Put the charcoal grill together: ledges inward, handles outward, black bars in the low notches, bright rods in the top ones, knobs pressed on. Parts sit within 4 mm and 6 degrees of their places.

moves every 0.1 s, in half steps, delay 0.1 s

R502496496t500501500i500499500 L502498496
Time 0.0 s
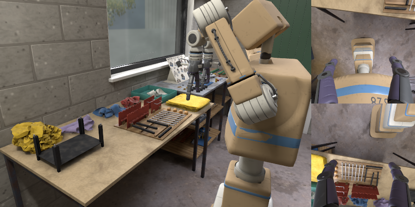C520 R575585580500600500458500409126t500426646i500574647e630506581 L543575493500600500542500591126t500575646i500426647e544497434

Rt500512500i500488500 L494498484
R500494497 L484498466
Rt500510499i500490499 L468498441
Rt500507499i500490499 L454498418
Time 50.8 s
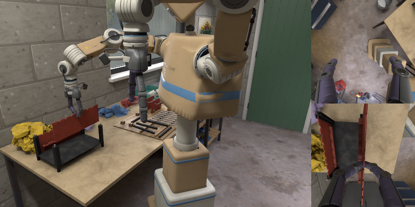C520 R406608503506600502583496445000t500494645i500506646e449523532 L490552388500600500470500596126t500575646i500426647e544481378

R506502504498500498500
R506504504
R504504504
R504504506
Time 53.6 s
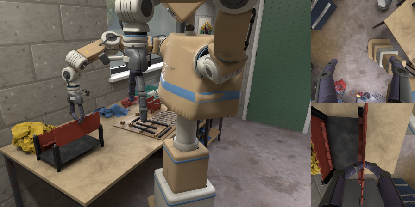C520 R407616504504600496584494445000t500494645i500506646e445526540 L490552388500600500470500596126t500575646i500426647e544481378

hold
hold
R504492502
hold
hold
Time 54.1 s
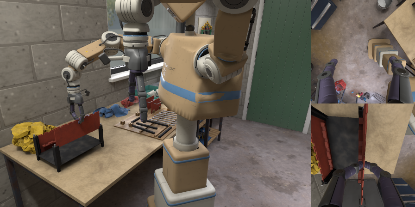C520 R407616504504600496584494445000t500494645i500506646e446526540 L490552388500600500470500596126t500575646i500426647e544481378

hold
R504498504
R504502504
R504504504
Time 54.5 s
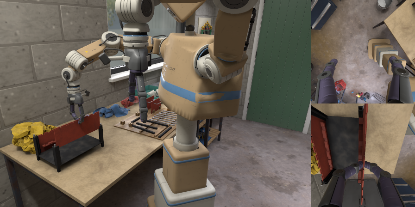C520 R407617504504600496584494445000t500494645i500506646e446526540 L490552388500600500470500596126t500575646i500426647e544481378

R504502504
R504502504
R504502504
R504504502
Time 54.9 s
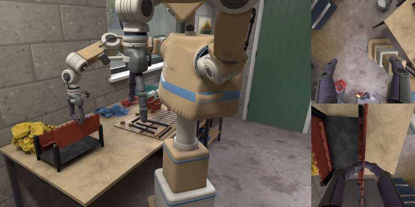C520 R407619504504600496584494445000t500494645i500506646e446528539 L490552388500600500470500596126t500575646i500426647e544481378

R504504502
R504504502
R504502504
R504502504
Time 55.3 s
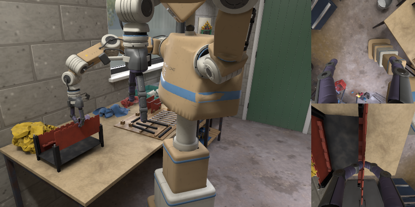C520 R407621504504600496584494445000t500494645i500506646e446529539 L490552388500600500470500596126t500575646i500426647e544481378

R504502504
R504504502e506520488
R504504504e504524488
R504504504e504518490
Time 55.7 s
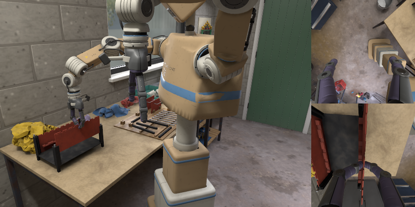C520 R407624504504600496584494445000t500494645i500506646e446532538 L490552388500600500470500596126t500575646i500426647e544481378

R504506504
R504506502
R502506502
R502506502
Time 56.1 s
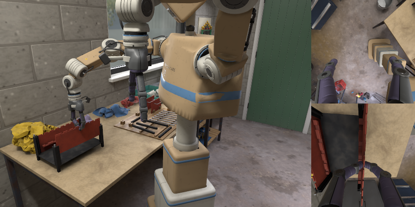C520 R407626504504600496584494445000t500494645i500506646e446534537 L490552388500600500470500596126t500575646i500426647e544481378

R504508500
R504508500
R502508500
R502510500
